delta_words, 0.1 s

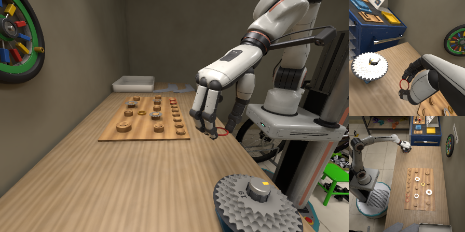R 116 173 341, 0 100 1, -92 0 -39, 35, tips 22 36 177, 34 91 178, 9 92 178, -15 61 80, -31 59 73. Base. Camera 319, 1 39 92, 100 -3 0

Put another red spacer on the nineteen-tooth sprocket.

R right 12 up 5 near 54 tipnear 1 ccw 1 close 15t501509498i499496499m500496499r500500500l501500500
